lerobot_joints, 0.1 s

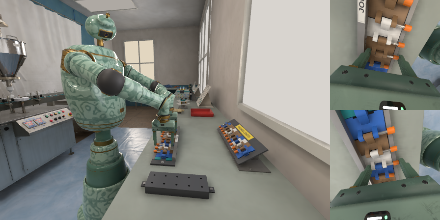R joints 76 37 -103 96 95 -81 -3, 443 -180 28, 0 0 -100, -100 0 0, 77. L joints 66 10 -87 78 93 -99 9, 445 10 26, -1 0 -100, -100 0 1, 77. Torso joints 404. Base. Camera 555 -914 365, -14 97 -21, 99 14 -2
{"right_j1.pos": 76.4, "right_j2.pos": 36.9, "right_j3.pos": -102.7, "right_j4.pos": 95.6, "right_j5.pos": 95.5, "right_j6.pos": -81.1, "right_j7.pos": -2.9, "right_grip.pos": 70, "left_j1.pos": 65.5, "left_j2.pos": 9.8, "left_j3.pos": -87.2, "left_j4.pos": 77.9, "left_j5.pos": 93.3, "left_j6.pos": -98.7, "left_j7.pos": 9.5, "left_grip.pos": 70, "t1.pos": 403.9, "forward.pos": 0.0, "left.pos": 0.0, "turn_left.pos": 0.0}

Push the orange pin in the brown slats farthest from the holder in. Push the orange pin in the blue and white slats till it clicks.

{"right_j1.pos": 76.1, "right_j2.pos": 36.6, "right_j3.pos": -102.6, "right_j4.pos": 94.9, "right_j5.pos": 94.9, "right_j6.pos": -80.6, "right_j7.pos": -3.3, "right_grip.pos": 60, "left_j1.pos": 65.5, "left_j2.pos": 9.5, "left_j3.pos": -87.3, "left_j4.pos": 77.3, "left_j5.pos": 92.6, "left_j6.pos": -98.4, "left_j7.pos": 8.9, "left_grip.pos": 59, "t1.pos": 403.9, "forward.pos": 0.0, "left.pos": 0.1, "turn_left.pos": 0.0}
